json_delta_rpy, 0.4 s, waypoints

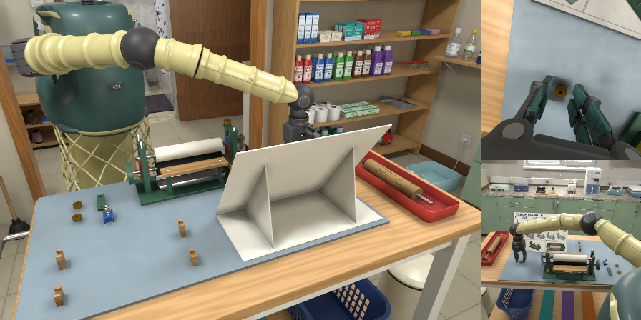R 827 335 905, 0 0 -100, -29 -96 0, 38. Base. Camera 1475 -445 1439, -68 57 -46, 64 77 0

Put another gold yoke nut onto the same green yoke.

{"arm": {"position": {"x": -1.6, "y": 0.7, "z": -13.6}, "rotation": {"roll": 0.0, "pitch": 0.0, "yaw": -0.1}}}
